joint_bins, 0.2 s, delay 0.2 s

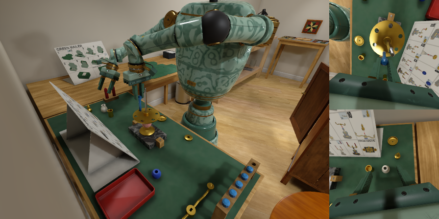R joints 22 62 -31 110 65 -63 -141, 503 -350 134, 57 15 -81, 25 -97 1, 68. L joints 103 -1 -110 76 126 -85 9, 472 -48 204, 0 0 -100, 100 -1 0, 20. Torso joints 352. Base. Camera 830 487 546, -59 -60 -54, -73 69 3

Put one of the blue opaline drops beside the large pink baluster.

128 128 128 128 128 128 128 159 126 128 127 127 126 129 127 0 128 128 128 128
